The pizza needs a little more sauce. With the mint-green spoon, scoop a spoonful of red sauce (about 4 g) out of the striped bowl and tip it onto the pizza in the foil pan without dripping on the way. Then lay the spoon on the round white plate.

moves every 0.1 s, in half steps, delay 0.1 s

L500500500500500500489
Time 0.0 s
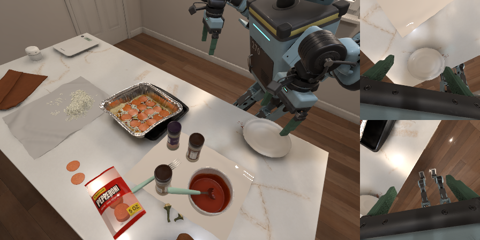C549 R538597442500600500482500598110e540555518 L579598342499600500482500598110e656550338

L475504483498500504500
L437508457494498509482
L414510438490496511500
L406512434489496512488
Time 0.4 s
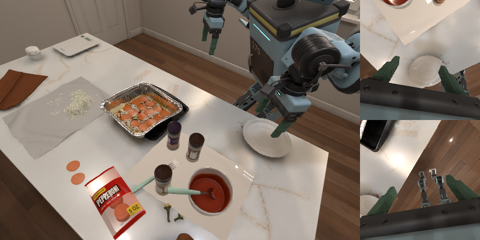C549 R538596442500600500482500598110e540555518 L570600336495600497481502598088e651549337

L407510435490496514500
L407510435490496514492
L407512435490496514500e426484511
L407516435488496515496
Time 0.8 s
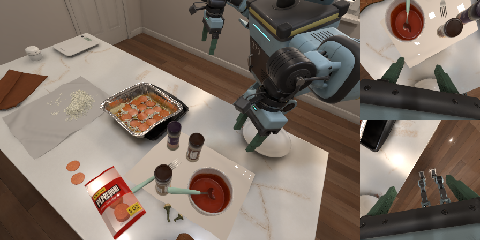C549 R538596442500600500482500598110e540555518 L549602322487599490477507597068e635546337

L407520435489496516500
L410522436491496515496
L410524436490496514500
L408526437488496515500
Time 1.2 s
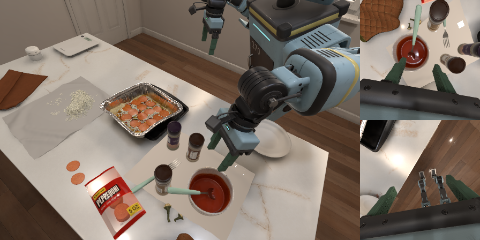C549 R538597442500600500482500598110e540555518 L530607308478596483473511596060e618547339

L432520455490498511500
L468508480
hold
hold
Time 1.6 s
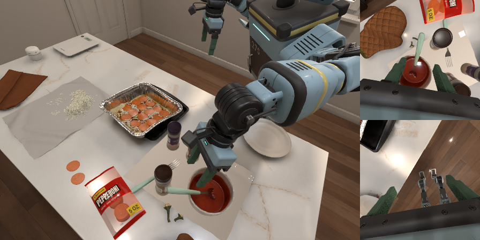C549 R538597442500600500482500598110e540555518 L518610301473594478471514595060e604552342

L499502498499500503490
L495520492496500509500
L490538485493500519479
L488548481493502523500
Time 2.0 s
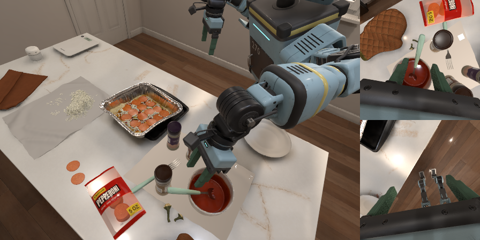C549 R538597442500600500482500598110e540555518 L517613299468592476471515594043e605552341

L485548484493502523500
L486544485495502518500
L485536488496500512497
L487530491
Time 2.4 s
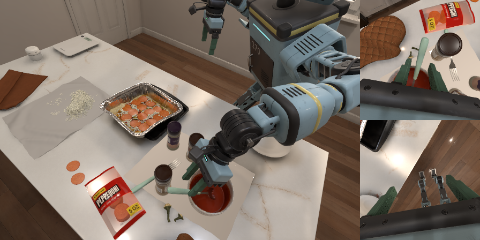C549 R538597442500600500482500598110e540555518 L514623296455585473470514594035e609557337

L487528491
L486528492
L487526491
L492514495
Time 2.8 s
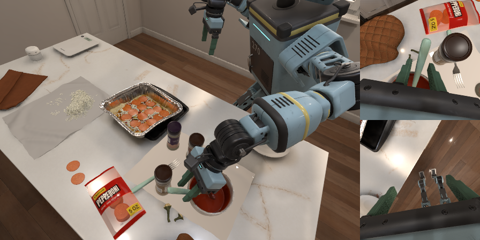C549 R538597442500600500482500598110e540555518 L511629294454584472469514594035e606561337

L497504499
hold
L500500500500500500465
hold
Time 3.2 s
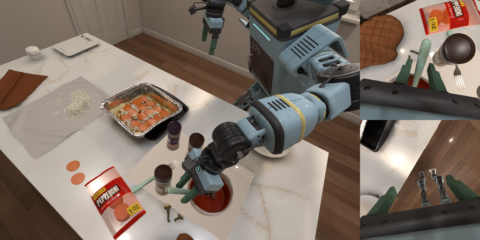C549 R538596442500600500482500598110e540555518 L511630294454584472469514594035e604562337

hold
hold
hold
hold
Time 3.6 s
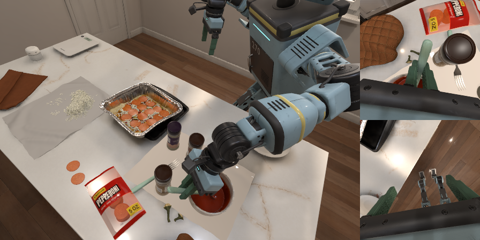C549 R538597442500600500482500598110e540555518 L511631294454584472469514594012e604562337

hold
hold
L497482514496516512500
L495464529492534524500
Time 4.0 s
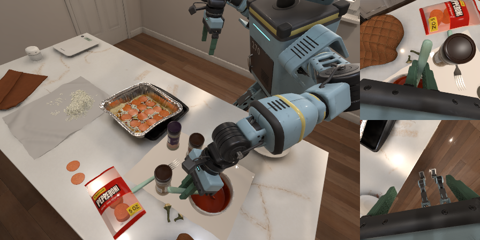C549 R538597442500600500482500598110e540555518 L510630294452583472470514594012e604562337

L497458537492540529500
L496460538494538528500
L498474539500540523500
L505486537505544518500
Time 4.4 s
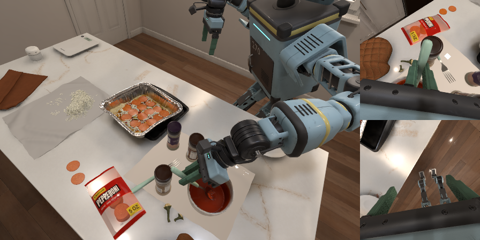C549 R538596442500600500482500598110e540555518 L509621302430570485495516599012e619565332

L511494533507546515500
L514494534507546512500
L515494535507546512500
L515494535507548515500
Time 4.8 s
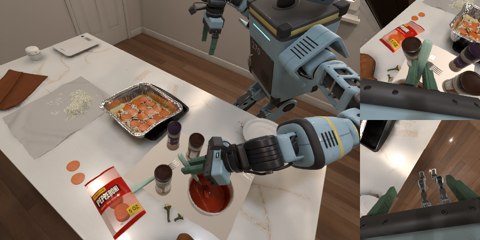C549 R538597442500600500482500598110e540555518 L512619310423562514527513595012e626575328

L517494534507548515500
L517500532503544508500
L511534521479528482500
L503568508453510456500
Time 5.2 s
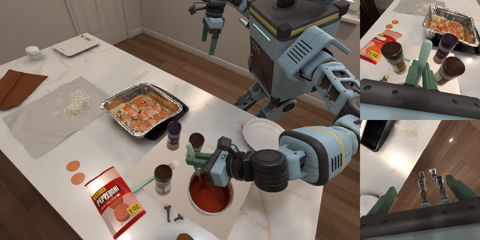C549 R538596442500600500482500598110e540555518 L516619316428557539556513582012e625579328

L503556498437500441500
L506514491432498437500
L507456500437498445500
L505420518448498455500
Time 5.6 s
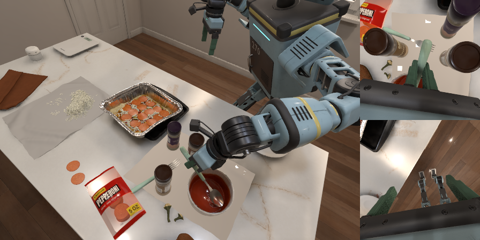C549 R538597442500600500482500598110e540555518 L517627316462592505566523572012e613568333

L501430532457498461500e442418558
L499460536463498467500e444438557
L499484524478500481500e466466536
Le489488512
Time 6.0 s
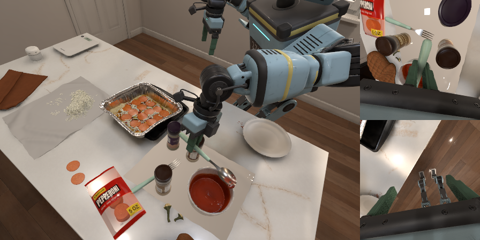C549 R538597442500600500482500598110e540556518 L517615323487596476572526564012e601551344

hold
L502500499500500500500
hold
L498498501
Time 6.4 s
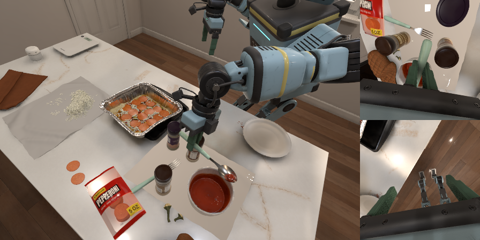C549 R538597442500600500482500598110e540555518 L518615323488596475572526564012e600550346

hold
hold
hold
hold
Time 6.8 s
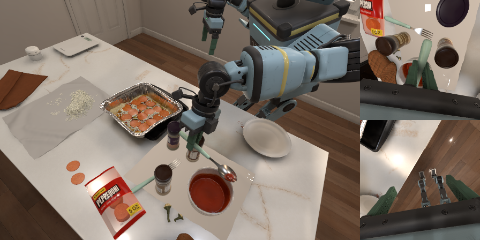C549 R538597442500600500482500598110e540555518 L517615323488596475572526564012e600550346

hold
hold
hold
L495500515500506500500
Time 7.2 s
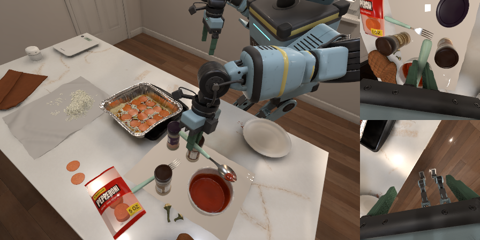C549 R538597442500600500482500598110e540555518 L517615323488596475572526564012e600550346

L491500531500514500500
L489500550500524500500
L485500562502532499500
L483500567502534499500
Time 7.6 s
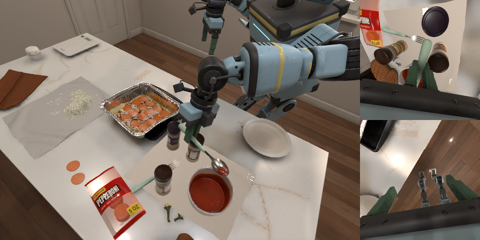C549 R538597442500600500482500598110e540555518 L515615332484596477580526554012e600549346

L483502570500534500500
L484502569500534500500
L484500569502534499500
L484500569502534499500
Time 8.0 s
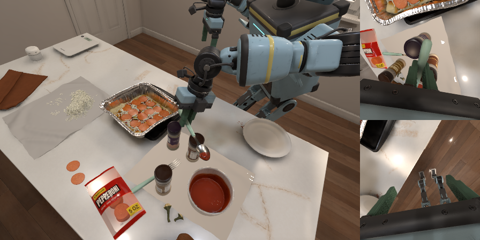C549 R538597442500600500482500598110e540555518 L512615347479596482592526531012e599547348

L483500570500536500500
L484502569500534500500
L485500571503534501500e484516501
L484500569503534501500e482518502
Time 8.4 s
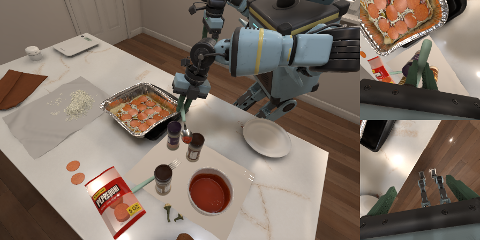C549 R538597442500600500482500598110e540555518 L509615362475596488597525506012e596547350

L485502566500534500500
L484500572500534500500
L484500572502534499500e475516509
L485500571502534499500e474522507
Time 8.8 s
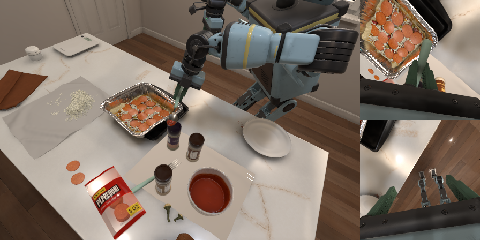C549 R538596442500600500482500598110e540555518 L505615378473596496595525481012e591549352

L485502566501534502500e475512513
L484502569501534502500e472516515
L484498572503532501500e469524515
L475498570513522501500
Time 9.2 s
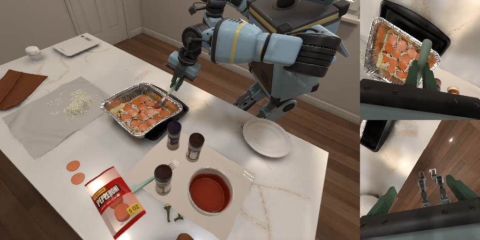C549 R538597442500600500482500598110e540555518 L502615393473596503587526457012e585552355

L469496567524512504500
L464494556531500504500
L465494541535490504500
L468488517544482506500
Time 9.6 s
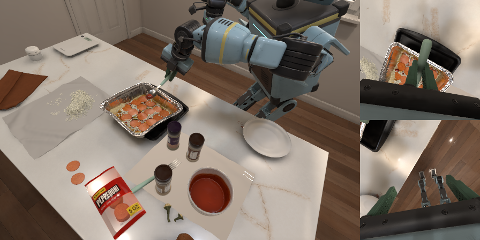C549 R538596442500600500482500598110e540555518 L495614407472593522583535458012e579558358

L475480497554478506500
L477476486558478506500
L478476483558476506500
L477474486556476507500
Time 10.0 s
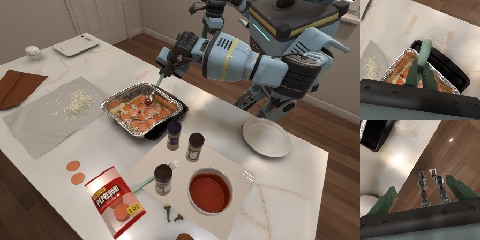C549 R538597442500600500482500598110e540556518 L490610406463577552586549489012e581566352

L475472487556478507500
L476472484558478506500
L476474484558476506500
L477472482558478506500
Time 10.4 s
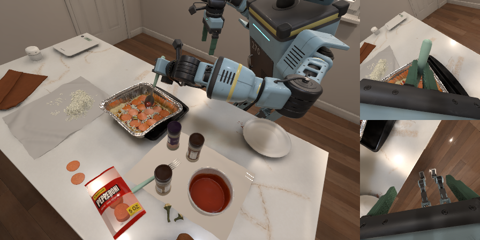C549 R538597442500600500482500598110e540556518 L484604403449548572583549526012e586578345

L478472483554480506500e516542488
L487484487533486503500
hold
hold
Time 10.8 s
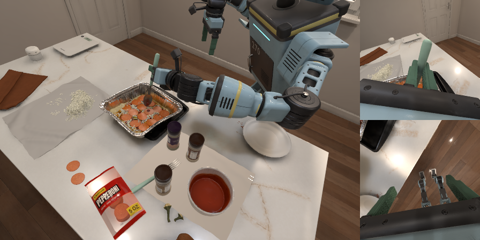C549 R538597442500600500482500598110e540555518 L481599400439523576577539550012e589586342

hold
hold
L500500500
hold
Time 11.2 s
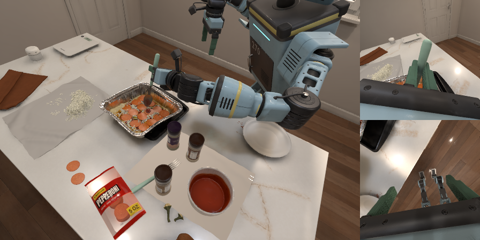C549 R538597442500600500482500598110e540555518 L481599400439523576577539550012e590587342

hold
hold
hold
hold
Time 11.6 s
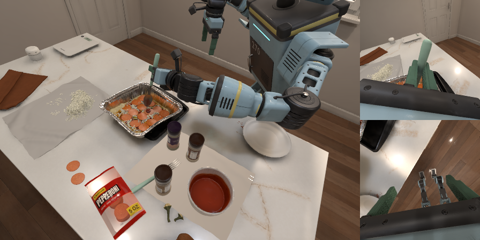C549 R538597442500600500482500598110e540555518 L481599400439523576577539550012e589586342

hold
hold
hold
hold
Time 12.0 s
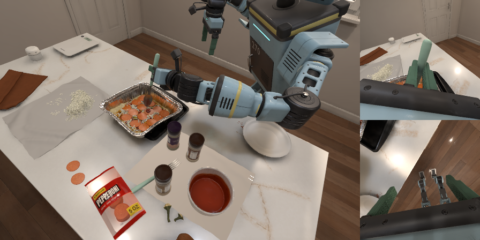C549 R538597442500600500482500598110e540555518 L481599400439523576577539550012e589586342

hold
hold
hold
hold
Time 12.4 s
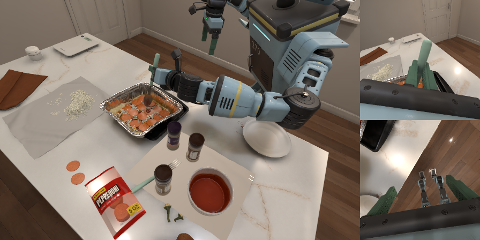C549 R538597442500600500482500598110e540555518 L481599400439523576577539550012e589586342

hold
hold
hold
hold
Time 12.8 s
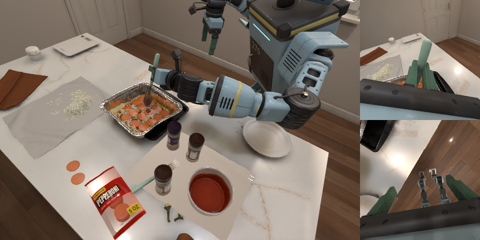C549 R538597442500600500482500598110e540555518 L481599400439523576577539550012e589586342

hold
hold
hold
hold
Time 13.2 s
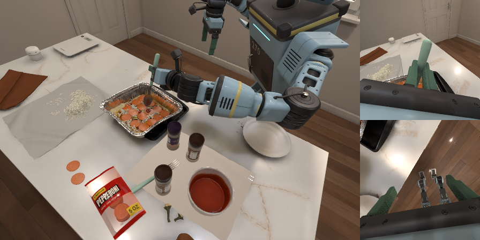C549 R538597442500600500482500598110e540555518 L481599400439523576577539550012e589586342

hold
hold
hold
hold
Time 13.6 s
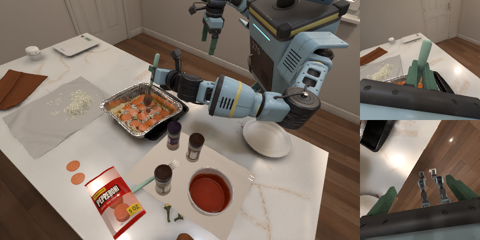C549 R538597442500600500482500598110e540555518 L481599400439523576577539550012e589586342

hold
hold
hold
hold
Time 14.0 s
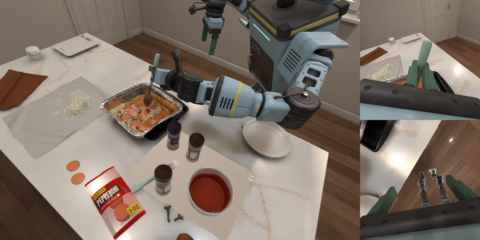C549 R538597442500600500482500598110e540555518 L481599400439523576577539550012e589586342

hold
hold
hold
hold
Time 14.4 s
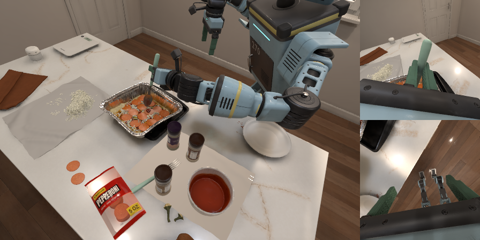C549 R538597442500600500482500598110e540555518 L481599400439523576577539550012e589586342

hold
L508462479500496496500
L516426454500490493500
L525412442499488491500
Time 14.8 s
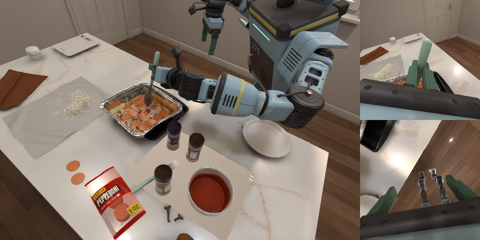C549 R538597442500600500482500598110e540555518 L481594397437524574577538552012e590585341

L527424438500488488500
L531448426500488488500
L540474413500488488500
L545490406500488488500
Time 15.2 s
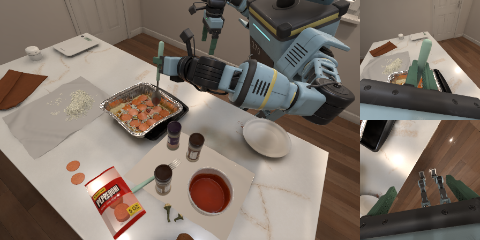C549 R538597442500600500482500598110e540555518 L488580382433530568574532559012e599574337

L546498405498488489500
L547502406500488488500
L546502405500488488500
L546502405500488488500
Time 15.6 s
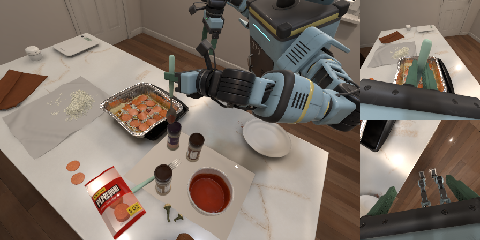C549 R538597442500600500482500598110e540555518 L498580360430536561571526566012e611573332

L546502405498488489500
L546502405498488489500
L547502406500488488500
L546506405500488488500
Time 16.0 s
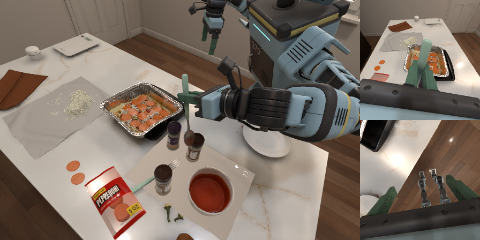C549 R538597442500600500482500598110e540555518 L508580339428542554566520572012e620574330

L544512408500488488500
L533542425497488488500
L519574443497488488500
L507594462498490489500
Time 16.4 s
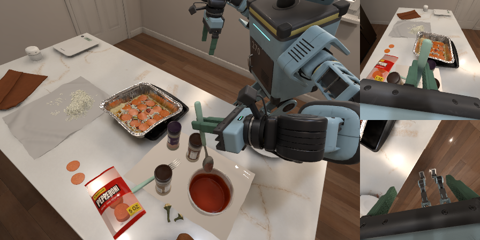C549 R538596442500600500482500598110e540555518 L517587321427550547561515578012e624575329

L501600478496492490500
L495594489497494495500
L496582493501496497500
L496570500503498501500
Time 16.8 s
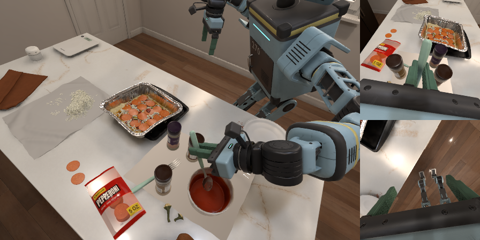C549 R538597442500600500482500598110e540555518 L517608316428554543557513581012e625579328

L495566503499498498500
L498576504476498477500
L501580502452500454500
L505552497439502444500e454464513
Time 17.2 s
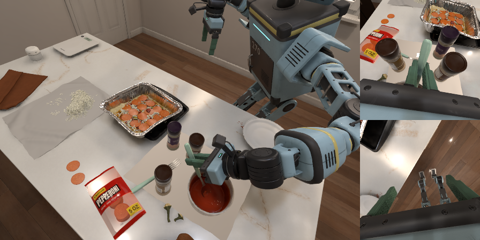C549 R538596442500600500482500598110e540555518 L516624317434567535558516580012e623581328

L508516490435500442500
L507466500440498446500
L503424517447498453500
L501426532456500459500
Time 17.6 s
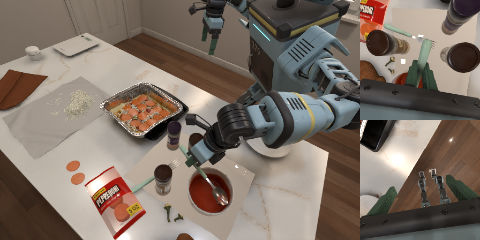C549 R538597442500600500482500598110e540555518 L517624317467595498567525570011e612571332

L501452539462498465500
L501478528476498477500
L499492510
L500500500499500498500
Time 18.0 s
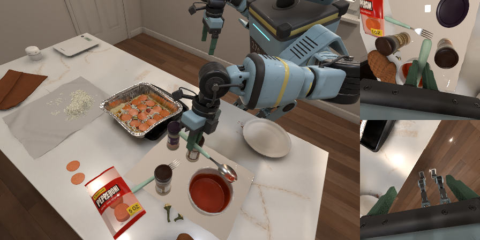C549 R538597442500600500482500598110e540555518 L517615323488596475572526564011e602560340

hold
hold
hold
L500500500
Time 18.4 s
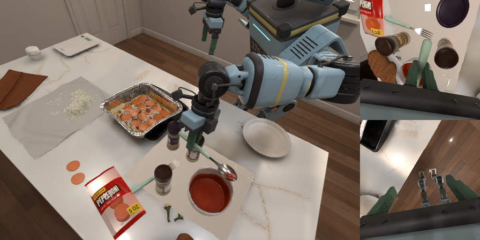C549 R538597442500600500482500598110e540555518 L517615323488596475572526564011e601559340

hold
hold
hold
hold
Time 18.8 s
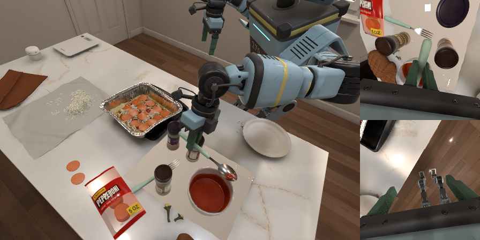C549 R538597442500600500482500598110e540555518 L517615323488596475572526564011e601559340

hold
hold
hold
hold
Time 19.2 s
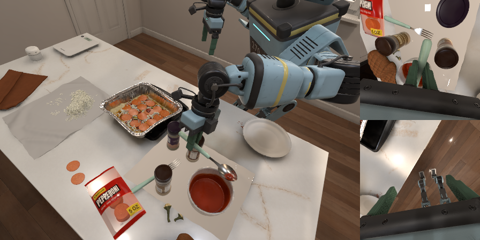C549 R538597442500600500482500598110e540555518 L517615323488596475572526564011e601559340

hold
hold
hold
hold
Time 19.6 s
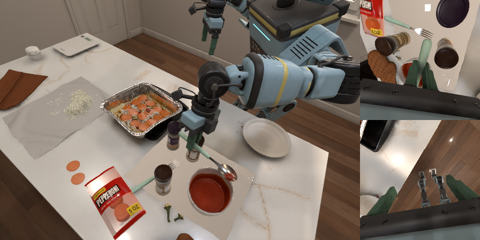C549 R538597442500600500482500598110e540555518 L517615323488596475572526564011e601559340

hold
hold
hold
hold
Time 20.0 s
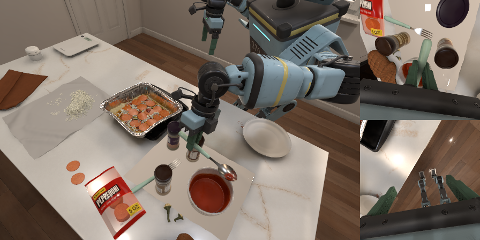C549 R538597442500600500482500598110e540555518 L517615323488596475572526564011e601559340

hold
hold
hold
hold
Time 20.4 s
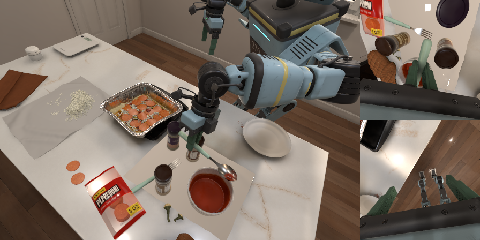C549 R538597442500600500482500598110e540555518 L517615323488596475572526564011e601559340

hold
hold
hold
hold
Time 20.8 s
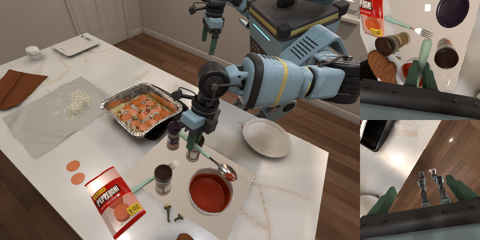C549 R538597442500600500482500598110e540555518 L517615323488596475572526564011e601559340

hold
hold
hold
hold
